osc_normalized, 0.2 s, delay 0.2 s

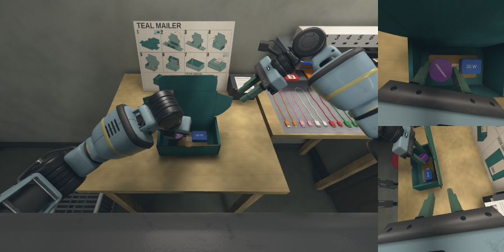R 572 -183 1018, -1 63 -78, 100 1 0, 32. L 500 46 899, 34 -6 -94, -18 -98 -1, 53. Base. Head 0 52. Camera 148 0 1381, 62 0 -78, 0 -100 0

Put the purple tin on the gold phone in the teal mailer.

[0.000, 0.000, 0.000, 0.000, 0.000, 0.000, 0.42, -0.001, 0.003, -0.048, 0.000, 0.000, 0.000, 0.21, 0.000, 0.000, 0.000, 0.000, 0.000]
